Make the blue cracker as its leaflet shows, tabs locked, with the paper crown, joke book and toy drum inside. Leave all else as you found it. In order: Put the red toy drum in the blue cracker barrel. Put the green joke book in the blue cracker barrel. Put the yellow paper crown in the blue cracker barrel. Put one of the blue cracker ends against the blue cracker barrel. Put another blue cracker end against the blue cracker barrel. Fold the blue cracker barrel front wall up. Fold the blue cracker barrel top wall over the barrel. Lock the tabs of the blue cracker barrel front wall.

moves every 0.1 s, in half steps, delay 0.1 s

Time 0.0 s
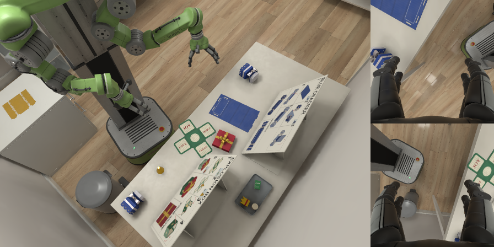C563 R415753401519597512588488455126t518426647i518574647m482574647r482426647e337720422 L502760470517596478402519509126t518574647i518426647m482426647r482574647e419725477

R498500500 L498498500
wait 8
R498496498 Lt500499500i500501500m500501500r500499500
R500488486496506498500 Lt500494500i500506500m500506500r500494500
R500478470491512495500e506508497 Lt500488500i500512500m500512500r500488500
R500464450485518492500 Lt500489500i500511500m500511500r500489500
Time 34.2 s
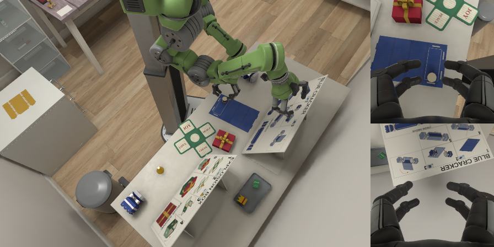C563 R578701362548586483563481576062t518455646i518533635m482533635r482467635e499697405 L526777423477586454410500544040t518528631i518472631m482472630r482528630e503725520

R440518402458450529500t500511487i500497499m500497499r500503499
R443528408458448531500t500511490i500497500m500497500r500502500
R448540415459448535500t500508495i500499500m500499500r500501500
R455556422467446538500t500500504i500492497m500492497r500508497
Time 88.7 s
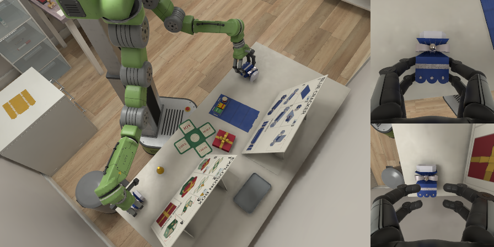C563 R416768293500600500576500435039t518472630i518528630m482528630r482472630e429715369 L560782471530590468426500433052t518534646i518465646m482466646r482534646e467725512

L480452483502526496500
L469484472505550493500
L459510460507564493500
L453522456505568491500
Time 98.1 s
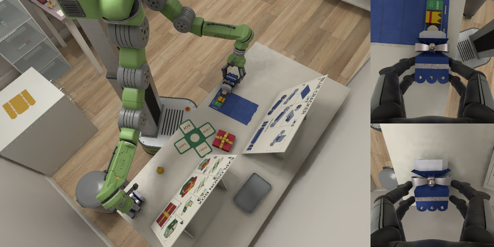C563 R410786293500600500574500432075t518454647i518546647m482546646r482454646e427716368 L539786458479590461414502551052t519533646i518465646m482466646r482534646e480722507

Rt500510500i500489500m500489500r500511500
Rt500511500i500488500m500488500r500512500
Rt500512500i500488500m500488500r500512500
Rt500501500i500498500m500498500r500502500
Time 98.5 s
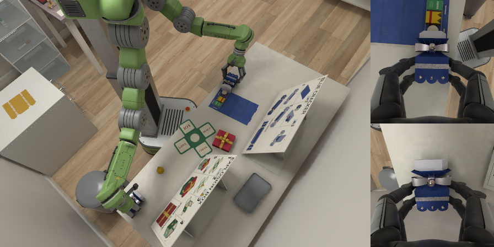C563 R410786293500600500574500433056t518464647i518536647m482536647r482464647e427717368 L539786458479590461414502551052t519533646i518465646m482466646r482534646e480722507

Rt500503499i500494499m500493499r500506499
Rt500507498i500488498m500488498r500511498
Rt500509498i500487497m500486497r500514497
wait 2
R500480502m500488498
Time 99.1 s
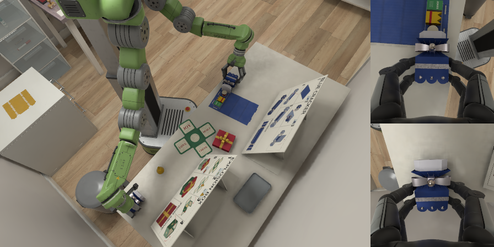C563 R410786293500600500574500433052t518465647i518534646m482534646r482466646e427717368 L539786458479590461414502551052t519533646i518465646m482466646r482534646e480722507

R500458502
R501438504
R511428511498500500500
R535436529490500497500
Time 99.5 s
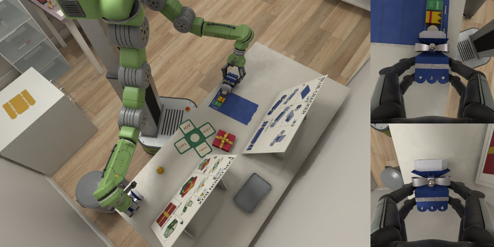C563 R410776293500600499574500432052t518465647i518534646m482534646r482466646e427716369 L539786458479590461414502551052t519533646i518465646m482466646r482534646e480722507

R560454550484498496500
R578472566478498495500
R587482574477496493500
R591488578477496493500
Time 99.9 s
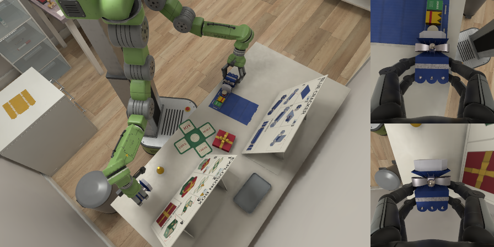C563 R424767304502599486574488434052t518465647i518534646m482534646r482466646e433724383 L540786458479590461414502551052t519533646i518465646m482466646r482534646e480722507

R591488578477496493500
R589492580477496493500
R586494582477496493500
R584496585481498494500
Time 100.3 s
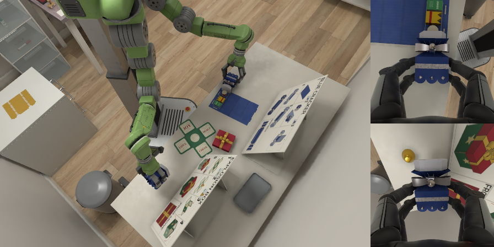C563 R444764320507595468575474440052t518465647i518534646m482534646r482466646e438731409 L540786458479590461414502551052t519533646i518465646m482466646r482534646e480722507

R579496589487496494500
R575500590499496496500
R573502590510496499500
R571506594516496502500
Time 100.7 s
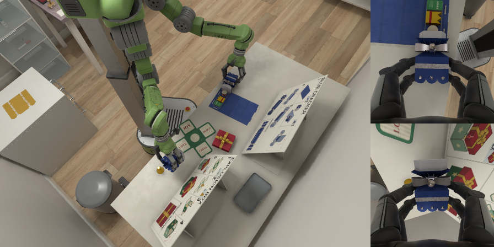C563 R461764338510592463576469443052t518465647i518534646m482534646r482466646e435731430 L540786458479590461414502551052t519533646i518465646m482466646r482534646e480722507

R567508595518496504500
R562508597518496504500
R564510599518496502500
R564510599518496502500
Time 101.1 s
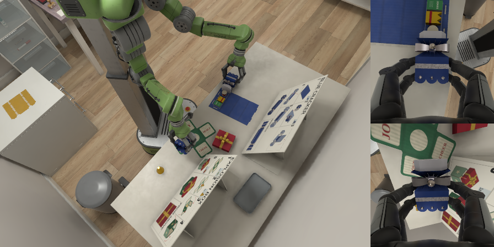C563 R475765359507596474578478442052t518465647i518534646m482534646r482466646e428730434 L540786458479590461414502551052t519533646i518465646m482466646r482534646e480722507

R562510599518496504500
R562510597518496504500
R562512597518496504500
R562512599518496504500
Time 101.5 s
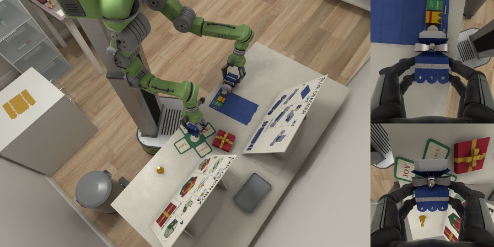C563 R489768380504599485580488442052t518465647i518534646m482534646r482466646e423730428 L540786458479590461414502551052t519533646i518465646m482466646r482534646e480722507

R564510599518496502500
R563512595518496502500
R557518588518496504500
R539538561
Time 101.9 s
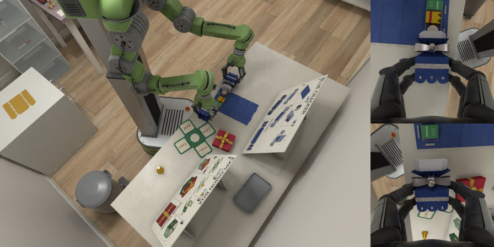C563 R502771400501600496582497443052t518465647i518534646m482534646r482466646e429731421 L540786458479590461414502551052t519533646i518465646m482466646r482534646e480722507

R518556531506500501500
R504556513504500499500
R499542504
R500524500
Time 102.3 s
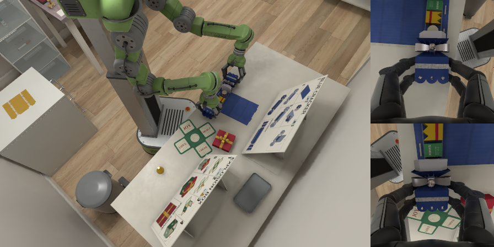C563 R506781407499600499583500444052t518465647i518534646m482534646r482466646e432733419 L540786458479590461414502551052t519533646i518465646m482466646r482534646e480722507

hold
hold
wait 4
R498500500
hold
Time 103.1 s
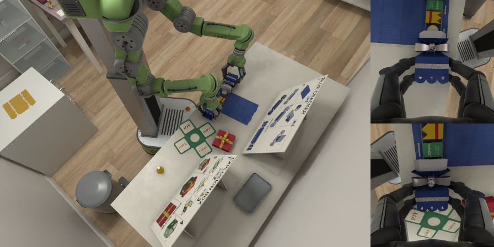C563 R506783406500600500583500444052t518465647i518534646m482534646r482466646e431733419 L540786458479590461414502551052t519533646i518465646m482466646r482534646e480722507

Li501512498m501513498r501487498
hold
Li501512498m501513498r501487498
R498502498 Li501512498m501513498r501488498
R499504494 Li501512498m501513498r501488498
R499508494 Li501512498m501513498r501488498
R499510496 Li501512498m501513498r501488498
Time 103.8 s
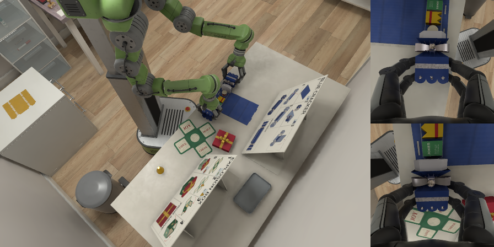C563 R506784406500600500583500444052t518465647i518534646m482534646r482466646e431733419 L540786458479590461414502551052t519533646i518465646m482466646r482534646e480722507

R498508500 Li501512498m501513498r501488498
R500504500 Li501512498m501513498r501488498
Li501512497m501513497r501488497
Li501512497m501514497r501488497
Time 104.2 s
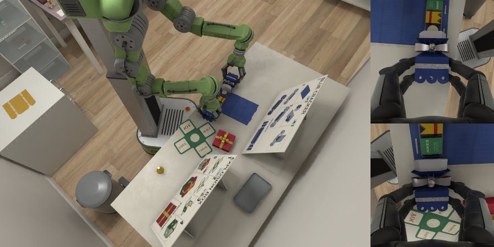C563 R506786405500600500583500444052t518465647i518533646m482534646r482466646e431733420 L539786458479590461414502551052t519533646i518465646m482466646r482533646e480722507

Li501513498m501514498r501488498
Li501512498m501513497r501488498
Li501512498m501513497r501488498
Li501512498m501513497r501488498
Li501513498m501513497r501488498
Rt500504499i500495499m500494499r500507499 Li501513498m501513498r501488498
Rt500501500i500499500m500499500r500501500 Li501513498m501513498r501488498
Rt500499500i500501500m500501500r500499500 Li501512498m501513498r501488498
Rt500499500i500501500m500502500r500499500 Li501512498m501514498r501488498
Rt500498500i500502500m500502500r500498500 Li501513498m501514498r501488498
Rt500498500i500503500m500503500r500498500 Li501513498m501514497r501488498
Rt500492500i500509500m500508500r500492500 Li501512498m501513497r501488498
Rt500492500i500510500m500509500r500491500 Li501512498m501513497r501488498
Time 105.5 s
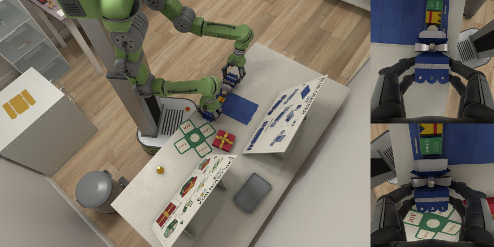C563 R506786405500600500583500444059t518462647i518537646m482538646r482462646e431733420 L540786458479590461414502551052t519533646i518465646m482466646r482534645e480722507

Ri500507500 Li501512498m501513498r501488498
Li501512498m501513498r501488498
Li501512498m501513498r501488498
Li501512498m501514497r501488498
R498488502 Li502513498m501514497r501488498
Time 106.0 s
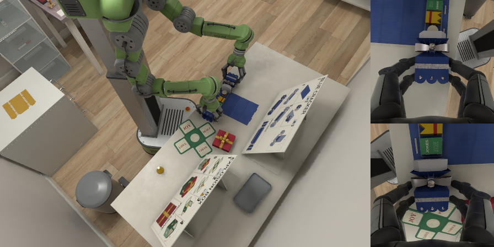C563 R506786405500600500583500444075t518454647i518545646m482546646r482454646e431733420 L539786458479590461414502551052t519533646i518465646m482466646r482534645e480722507

R498470502 Li502512498m502514498r502488498
R500450502 Li502512498m502513498r502488498
R500434502 Li502512498m502513498r502488498
R500430502 Li502512498m502514497r502488498
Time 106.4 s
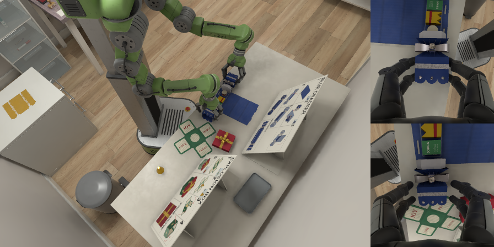C563 R506780405501600500583499444075t518454647i518545646m482546646r482454646e432733419 L539786458479590461414502551052t519533646i518465646m482466646r482534645e480722507

R500440502 Li502513498m502514497r502488498
R500460502 Li502513498m502514497r502488498
Li502512498m502513498r502488498
R498496500 Li502512498m502513498r502488498
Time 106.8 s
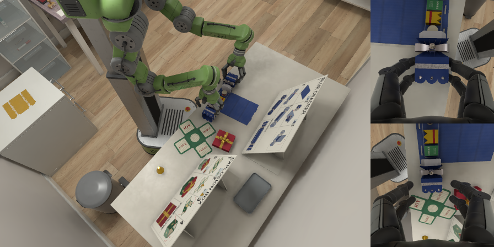C563 R506767405501600500583499444075t518454647i518545646m482546646r482454646e434731419 L539786458479590461414502551052t519533646i518465646m482466646r482534645e480722507

Li502512498m502513498r502488498
Li502512498m502513497r502488498
Rt500498501i500502501m500502501r500498501 Li502513498m502514497r502488498
Rt500491502i500509502m500509502r500492502 Li502513498m502514497r502488498
Rt500482502i500518502m500518502r500482502 Li502512498m502513498r502488498
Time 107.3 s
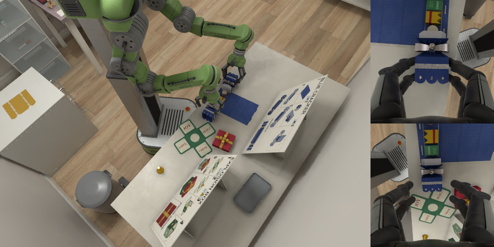C563 R506767405500600500583500444076t518454647i518546647m482546647r482453647e435730419 L539786458479590461414502551052t519533646i518465646m482466646r482534645e480722507

Rt500479500i500523500m500523500r500477500 Li502512498m502513498r502488498
Rt500483498i500519498m500519498r500481498 Li502512498m502513498r502488498
Rt500490498m500510498 Li502513498m502514497r502488498
Rt500495499 Li502513498m502514497r502488498
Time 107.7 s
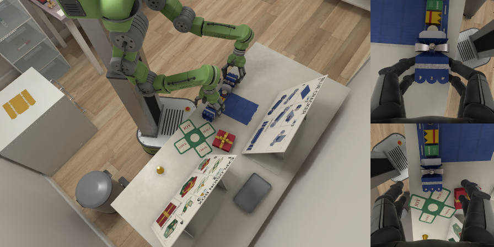C563 R506767405500600500583500444123t518431648i518570648m482570648r482430648e435730419 L539786458479590461414502551052t519533646i518465646m482466646r482534645e480722507

Li502512498m502514497r502488498
Li502512498m502513498r502488498
R504500501500492498500t500509500i500494500m500495500r500506500 Li502512498m502513498r502488498
R514500500499478496500t500512500i500489500m500489500r500511500 Li502512498m502513498r502488498
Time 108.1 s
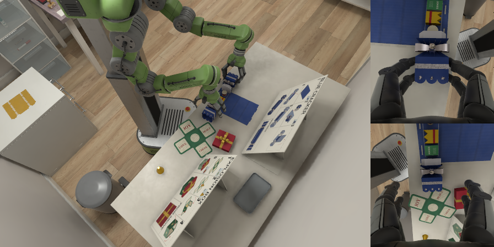C563 R506767405500600500583500444126t518426647i518574647m482574647r482426647e435730419 L539786458479590461414502551052t519533646i518465646m482466646r482534645e480722507

R529498498497460492500t500511500i500488500m500488500r500512500 Li502513498m502514497r502488498
R541498497495444489500t500508500i500489500m500489500r500511500 Li502513498m502514497r502488498
R547498496492434487500t500506500i500489500m500489500r500511500 Li502513498m502514497r502488498
R549496496490430485500i500489500m500489500r500511500 Li502512498m502513498r502488498
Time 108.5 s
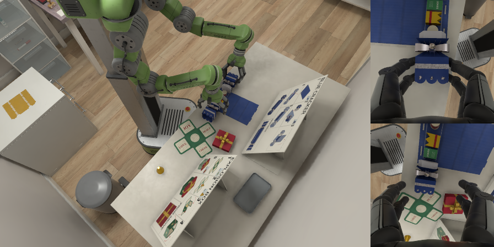C563 R512767404505600499595494469104t518440647i518560647m482560647r482440647e437731418 L539786458479590461414502551052t519533646i518465646m482466646r482534645e480722507

R549496496488428484500t500505500i500489500m500489500r500511500 Li502512498m502513498r502488498
R549496498486428486500t500507499i500489497m500489497r500511497 Li502512498m502513498r502488498
R551496498484430486500t500508500i500489493m500489493r500512493 Li502512498m502514497r502488498
R549500498483430488500t500508500i500488487m500488487r500513487 Li502513498m502514497r502488498
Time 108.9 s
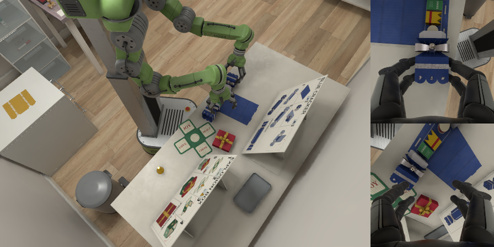C563 R523767403517598496596484523083t518447647i518546646m482546646r482454646e441731418 L539786458479590461414502551052t519533646i518465646m482466646r482534645e480722507

R547502498481430488500t500509497i500488487m500488487r500512487 Li502512498m502514497r502488498
R545504498477430487500t500509493i500496493m500496493r500503493 Li502512498m502513498r502488498
R544508500475430487500t500509490i500497496m500497496r500503496 Li502512498m502513498r502488498
R542512501473432489500t500511487m500498498 Li502512498m502513498r502488498
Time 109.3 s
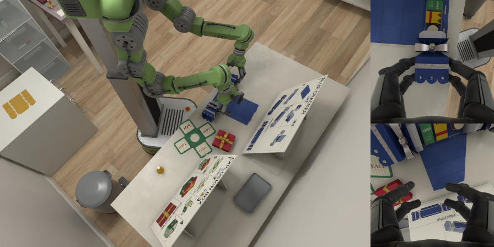C563 R535767403528596494569484571057t518459644i518532632m482532632r482469632e445732417 L539786458479590461414502551052t519533646i518465646m482466646r482534645e480722507

R540514503473432493500t500508496i500497498r500503498 Li502513498m502514497r502488498
R540516505474434497500t500498501i500499499m500499499r500500499 Li502513498m502514497r502488498
R538522505477434505500t500499499r500501500 Li502512498m502514497r502488498
R540524505482434518500t500502495r500500501 Li502512498m502513498r502488498
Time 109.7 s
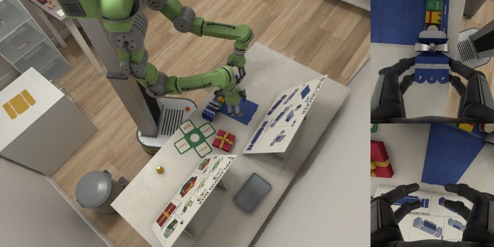C563 R544771403536593493524498597046t518468636i518530630m482530631r482470630e447732417 L539786458479590461414502551052t519533646i518465646m482466646r482534645e480722507

R540526505486434529500t500502498i500498500m500498500r500502500 Li502512498m502513498r502488498
R537530507490434531500t500502500i500495499m500495499r500505499 Li502513498m502513498r502488498
R535534510492432529500t500499499i500499500m500499500r500500499 Li502513498m502514497r502488498
R533536512496432528500t500502497i500502500m500502500r500498500 Lt499493499i502512498m502513497r502488498
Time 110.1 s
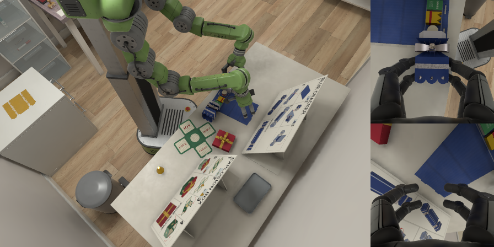C563 R553777404521598497474508596043t518468633i518528630m482528630r482472630e464728415 L540786458479590461414502551052t519533646i518465646m482466646r482534645e480722507

R531538512501434526500t500501498i500503501m500503501 Li502512498m502513497r502488498
R527538511503436525500 Li502512498m502513498r502488498
R521534511505444521500 Li502512498m502513498r502488498
R515524508506460515500 Li502512498m502513498r502488498
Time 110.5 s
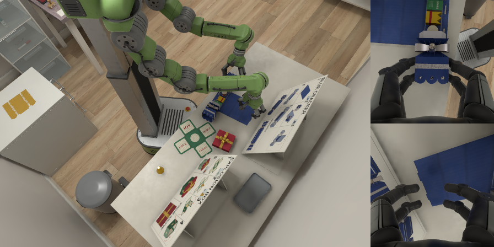C563 R559786407501600503430499571044t518470631i518530631m482530631r482470630e482721413 L539786458479590461414502551052t518533646i518465646m482466646r482534645e480722507

R507514505503476506500 Li502512498m502513498r502488498
R501504504502490502500 Li502512498m502513498r502488498
R500500502 Li502512498m502513498r502488498
Li502512498m502514498r502488499
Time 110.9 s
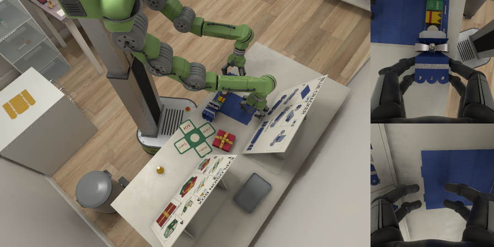C563 R561790408492600505417491555044t518470631i518530631m482530631r482470630e490716413 L539786458479590461414502551052t518533646i518465646m482466646r482534645e480722507

Li502513498m502514497r502488498
R500506502 Li502512498m502514497r502488498
R499520506 Li502512498m502513497r502488498
R499526508 Li502512498m502513498r502488498
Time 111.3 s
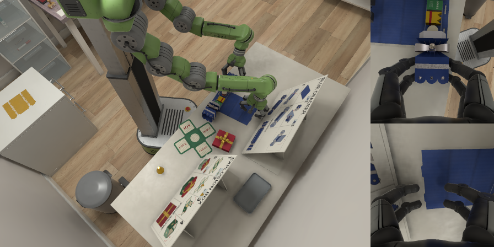C563 R561790408492600505417491555044t518470631i518530631m482530631r482470630e490715413 L539786458479590461414502551052t518533646i518465646m482466646r482534646e480722507

R501522504 Li502512498m502513498r502488498
R498514502 Li502512498m502513498r502488498
Li502512498m502514497r502488498
R496504501r500499501 Li502512498m502514497r502488498
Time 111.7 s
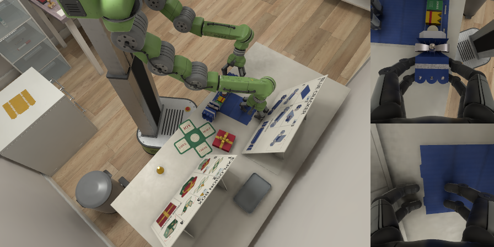C563 R562795409492600505417491555043t518470630i518530631m482530631r482471630e492715413 L539786458479590461414502551052t518533646i518465646m482466646r482534646e480722507

Li502513498m502514497r502488498
Rt500500501 Li502512498m502513498r502488498
Li502512498m502513498r502488498
Li502512498m502513498r502488498
Rr500499502 Li502512498m502514497r502488498
R496500501r500498502 Li502512498m502514497r502488498
R492500503t500499502 Li502512498m502514497r502488498
R487502506 Li502512498m502513498r502488498
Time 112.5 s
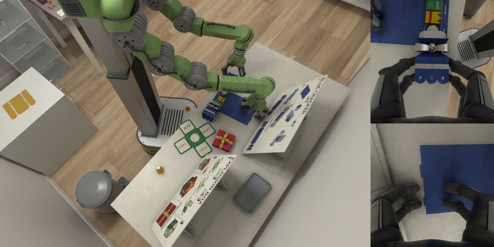C563 R562795409493600505417491555043t518470630i518530631m482530631r482471630e491715413 L539786458479590461414502551052t518533646i518465646m482466646r482534646e480722507

R485502508 Li502512498m501513498r502488498
R483504510 Li501512498m501513498r501488498
R485500508t500499500i500499499m500499499r500501500 Li501512498m501514497r501488498
R489492505t500501499i500496498m500496498r500505498 Li501512498m501514497r501488498
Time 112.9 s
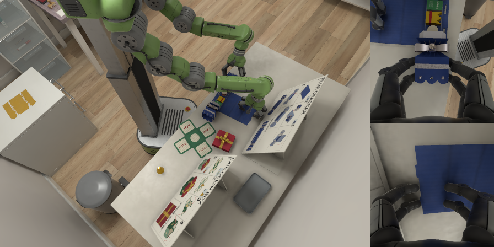C563 R560795410493600505417492555044t518469632i518530631m482530631r482469631e489717414 L539786458479590461414502551052t518533646i518465646m482466646r482534646e480722507

R494482503500500500500t500503498i500494498m500494498r500508497 Lt500493499i501512498m501514497r501488498
R496472501497498496500t500503499i500494499m500494499r500509497 Li501512498m501513497r501488498
R491468505495498493500t500499500i500504502m500503502r500502500 Li501512498m501513498r501488498
R487462508493500491500t500499501m500505502 Li501511498m501513498r501488498
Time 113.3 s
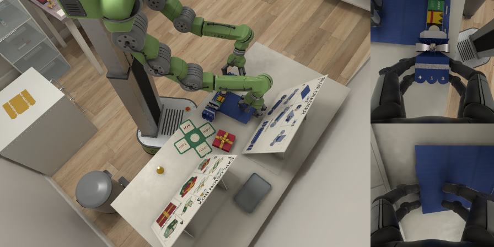C563 R559791410494600504417493555037t518471630i518525629m482525629r482469630e486718414 L539786458478590461414502552052t518534646i518466646m482466646r482534645e480722507

R482458512493500489500t500499500i500505501 Li501511498m501513498r501488498
R480456514493500489500r500503499 Li501512498m501513497r501488498
R474458517493500491500 Li501512498m501513497r501488498
R469460520493500491500r500506498 Li501512498m501513497r501488498
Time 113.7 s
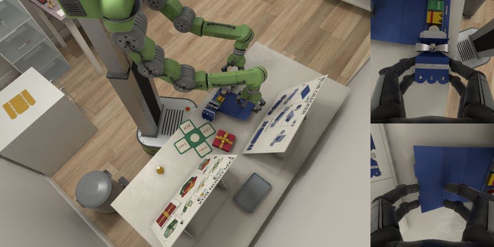C563 R557782412503600499417503555043t518470630i518530631m482529631r482466632e478722416 L539786458478590461414502552052t518534646i518466646m482466646r482533645e480722507

R476470517r500507498 Li501511498m501513498r501488498
R493482505500498502500r500509498
R515498492503498508500r500509498
R533514480506500513500r500503499
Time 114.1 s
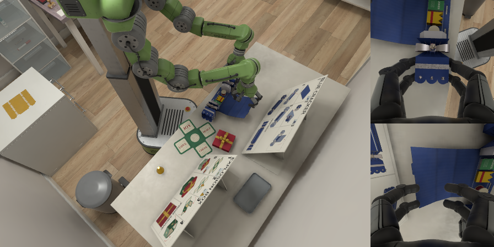C563 R553776414507600496417508555043t518470630i518530631m482529631r482470630e472724418 L539786458479590461414502552052t518534646i518466646m482466646r482534645e480722507

R535530476510500513500r500498500
R531544478511500511500r500497501
R522552485507500509500
R513554492505500509500
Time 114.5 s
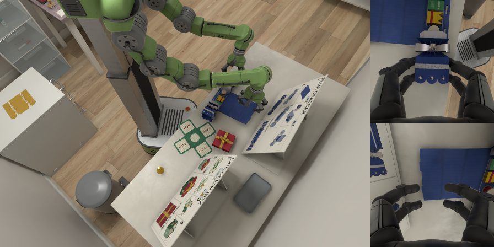C563 R560782410497600502417496555043t518470630i518530631m482529631r482471630e485718415 L539786458479590461414502551052t518534646i518466646m482466646r482534645e480722507

R504542497503500504500
R500518498
hold
hold
